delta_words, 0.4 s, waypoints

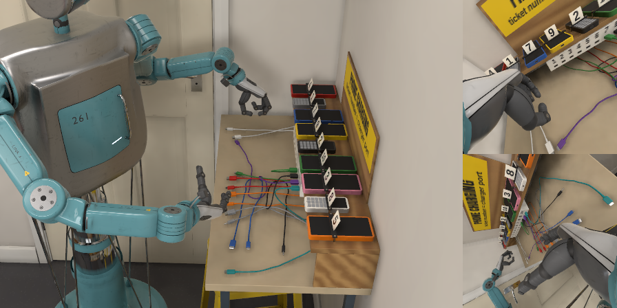R -43 871 1152, 8 -21 98, 59 80 12, 96, tips 15 -12 123, 21 106 124, 4 106 125. L 85 949 1629, 2 98 -18, -100 0 -9, 7, tips 17 -31 107, 18 -63 108, 7 -43 74. Base. Camera 1072, 0 56 83, 100 0 0

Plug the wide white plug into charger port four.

R right 0t500500500 L left 3 down 12 away 16 tipnear 1 cw 21 tipleft 1 open 1t500500500i499500500m500500499 B500500500
